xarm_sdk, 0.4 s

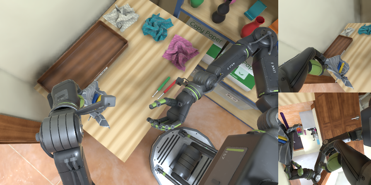R 388 -1 334, 62 65 44, -46 76 -46, 29, tips 15 25 124, 21 69 125, 4 69 125, -13 70 122, -27 71 109. L 587 97 376, 0 -5 -100, -90 43 -2, 0, tips 16 -44 122, 21 -57 125, 4 -54 124, -12 -52 122, -27 -54 109. Base. Camera 375 97 933, 14 -21 -97, -81 -59 1
right.set_servo_cartesian([388.4, -1.4, 334.3, -46.4, 50.2, -7.4])
right.set_gripper_position(259)
right.move_thumb(14.8, 25.1, 123.9)
right.move_index(21.4, 69.3, 125.5)
right.move_middle(3.8, 69.3, 125.1)
right.move_ring(-12.6, 70.0, 121.9)
right.move_little(-27.0, 71.3, 109.3)
left.set_servo_cartesian([586.8, 97.4, 375.9, -178.7, -2.6, -115.6])
left.set_gripper_position(0)
left.move_thumb(15.7, -43.6, 122.2)
left.move_index(21.1, -56.7, 125.1)
left.move_middle(4.2, -54.3, 124.0)
left.move_ring(-12.5, -51.7, 121.7)
left.move_little(-27.4, -53.5, 109.5)
base.move(0.0, 0.0, 0.0)

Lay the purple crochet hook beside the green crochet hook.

right.set_servo_cartesian([438.3, -22.1, 330.9, 94.0, 63.3, 118.8])
right.set_gripper_position(257)
right.move_thumb(14.9, 24.9, 123.9)
right.move_little(-27.1, 71.4, 109.3)
left.set_servo_cartesian([586.8, 97.4, 376.1, -178.7, -2.6, -115.6])
left.move_thumb(16.6, -51.3, 119.3)
left.move_index(20.2, -50.6, 122.6)
left.move_middle(4.3, -53.0, 123.4)
left.move_ring(-12.5, -52.5, 121.8)
base.move(0.0, -0.1, 0.0)
